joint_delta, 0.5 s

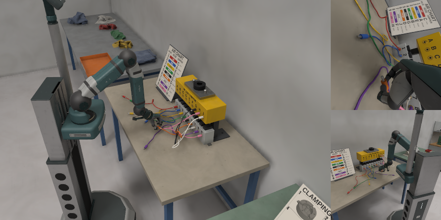R joints -31 53 126 -42 -38, 472 239 860, 37 -21 -90, 49 87 0, 3, tips 19 32 108, 19 56 110, 7 44 63. Torso joints 749. Base. Camera 516 -1315 2060, 0 83 -56, 100 0 -1

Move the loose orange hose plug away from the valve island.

R452413635424486497t502520487i505477483m500501499 B500500500
